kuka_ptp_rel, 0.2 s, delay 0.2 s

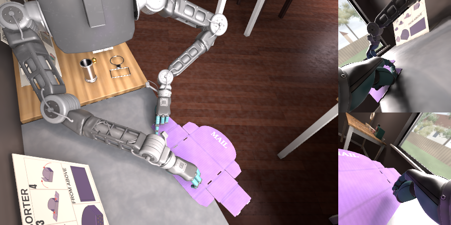R joints 55 -2 -59 54 41 -40 5, 677 132 793, 17 16 -97, 72 65 24, 0, tips 21 65 111, 21 73 126, 4 73 125, -12 73 121. L joints 37 67 -89 132 -25 -44 87, 391 142 745, 34 -17 -93, -84 40 -38, 0, tips 33 -78 94, 28 -110 121, 5 -40 64, -10 -38 59. Torso joints 276. Base. Camera 863 -109 1607, -49 31 -81, 44 90 7

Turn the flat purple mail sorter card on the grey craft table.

R: PTP_REL {A1 0.96, A2 0.07, A3 -4.17, A4 -1.09, A5 1.10, A6 2.39, A7 2.69}
L: PTP_REL {A1 0.05, A2 0.02, A3 0.01, A4 0.08, A5 0.10, A6 -0.04, A7 -0.06}
